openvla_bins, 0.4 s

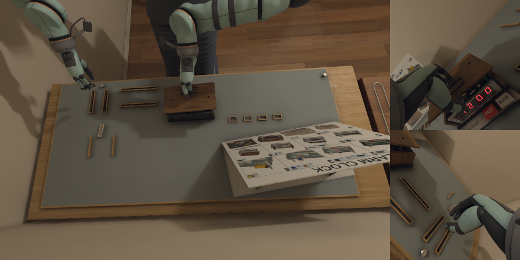R -354 -167 628, 5 26 97, 14 96 -26, 16, tips 13 25 105, 18 54 105, 3 54 105. L -25 -137 632, 5 43 90, -4 -90 43, 19, tips 13 -18 91, 14 -60 92, 6 -38 52. Base. Camera 682, -5 -26 -96

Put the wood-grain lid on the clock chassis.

128 128 128 128 128 128 51 128 128 128 128 128 128 128 128 128 128 129 136 132 115 133 13 128 128 128 128 128 128 128 128 128 128 128 128
